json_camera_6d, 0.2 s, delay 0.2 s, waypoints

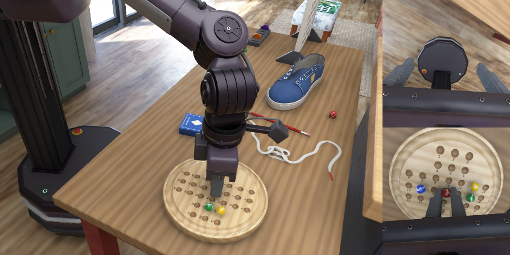R 47 110 577, -4 79 62, -5 62 -79, 14. L -92 -368 927, -4 78 62, -5 62 -78, 110. Camera 474, 4 -78 -62
{"right": {"position": [0.047, 0.110, 0.577], "rotation": [0.998, 0.062, -0.019, -0.053, 0.615, -0.787], "gripper": 0.014}, "left": {"position": [-0.092, -0.368, 0.927], "rotation": [0.998, 0.064, -0.017, -0.053, 0.619, -0.784], "gripper": 0.110}}

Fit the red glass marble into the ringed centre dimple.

{"right": {"position": [0.047, 0.109, 0.577], "rotation": [0.998, 0.064, -0.018, -0.053, 0.618, -0.785], "gripper": 0.026}, "left": {"position": [-0.093, -0.368, 0.927], "rotation": [0.998, 0.063, -0.017, -0.053, 0.618, -0.784], "gripper": 0.110}}
